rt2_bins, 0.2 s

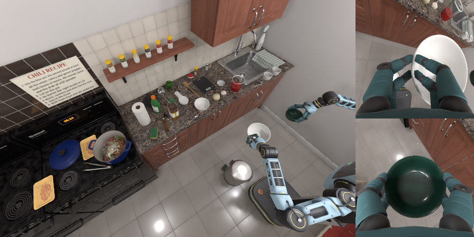R 524 -131 207, 23 49 -84, 88 -47 -3, 103, tips 20 -59 131, 19 61 131, -19 57 132, -19 -55 132. L 543 291 214, 61 -35 -71, 9 -86 50, 0, tips 19 6 130, 19 -8 130, -19 -10 130, -19 4 130. Base. Camera 409 896 1186, 49 -21 -85, -49 -87 -7

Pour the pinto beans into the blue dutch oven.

0 128 128 128 129 128 128 53 128 128 128 128 128 128 128 128 128 128 128 128 128 128 128 128 128 128 255 128 128 128 128 128 128 128 128 128 128 128 128 126 85 123
